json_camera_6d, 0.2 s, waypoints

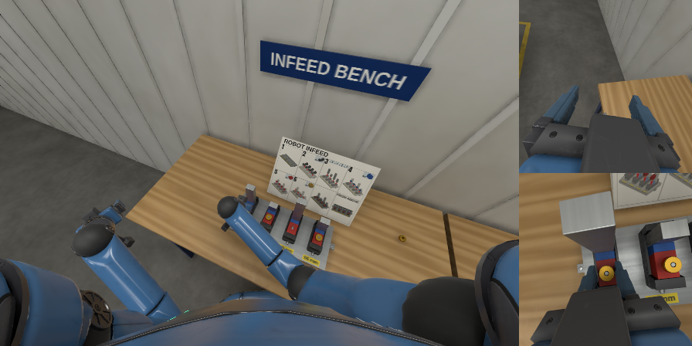R -61 152 849, 19 17 97, 92 31 -23, 35. L -517 137 632, -56 -9 82, 68 -61 40, 94. Base. Camera 851, 0 -61 -79
{"right": {"position": [-0.061, 0.152, 0.849], "rotation": [0.337, -0.937, 0.096, 0.922, 0.308, -0.234], "gripper": 0.035}, "left": {"position": [-0.517, 0.137, 0.632], "rotation": [-0.465, -0.787, -0.405, 0.683, -0.610, 0.401], "gripper": 0.094}, "base": [0.000, 0.000, 0.000]}

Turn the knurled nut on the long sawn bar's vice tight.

{"right": {"position": [-0.060, 0.153, 0.849], "rotation": [-0.049, -0.989, 0.137, 0.998, -0.045, 0.035], "gripper": 0.035}, "left": {"position": [-0.517, 0.137, 0.632], "rotation": [-0.465, -0.787, -0.406, 0.683, -0.610, 0.401], "gripper": 0.094}, "base": [0.000, 0.000, 0.000]}
